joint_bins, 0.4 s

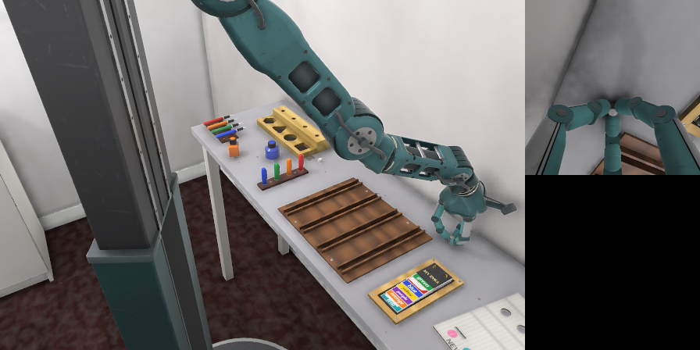R joints -16 30 38 18 -30 153, 555 152 10, 0 0 -100, -87 -50 0, 9, tips 0 -12 152, 11 6 152, -11 7 152. Torso joints 821. Base. Camera 151 -603 752, -5 81 -58, 100 2 -5

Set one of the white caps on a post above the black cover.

128 125 136 126 124 131 0 128 128 128 128 128 128 128 128 128 128 128 128 128
